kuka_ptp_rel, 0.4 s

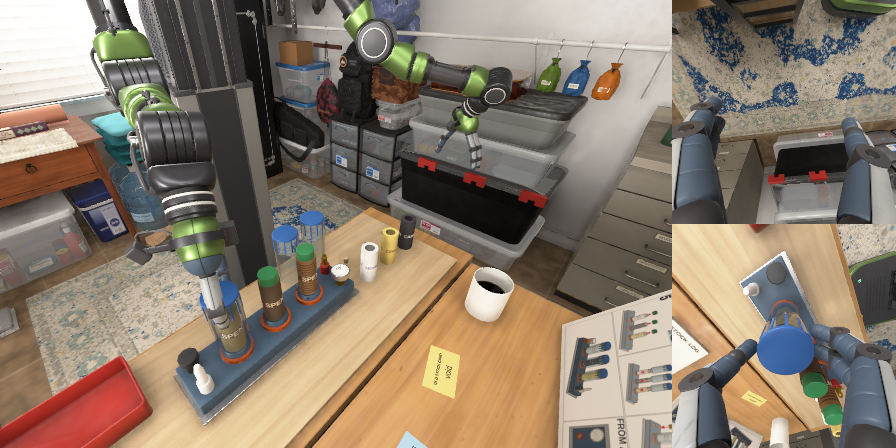R joints -1 20 76 -10 -56 -165, 660 -228 1018, 0 0 -100, -98 20 0, 58, tips 0 -38 145, 12 38 146, -12 38 146. L joints 41 34 46 -26 -110 -43, 442 593 970, 0 0 -100, -100 0 0, 126, tips 0 75 145, 12 -74 147, -12 -74 147. Torso joints 838. Base. Camera 1014 -248 1383, -68 44 -59, 55 84 -1

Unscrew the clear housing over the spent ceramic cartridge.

R: PTP_REL {A1 -3.15, A2 2.69, A3 -3.95, A4 -18.58, A5 -9.05, A6 32.30}
R: GRIP(60.9)
L: PTP_REL {A1 -0.01, A2 0.13, A3 -0.28, A4 0.02, A5 0.11, A6 0.06}
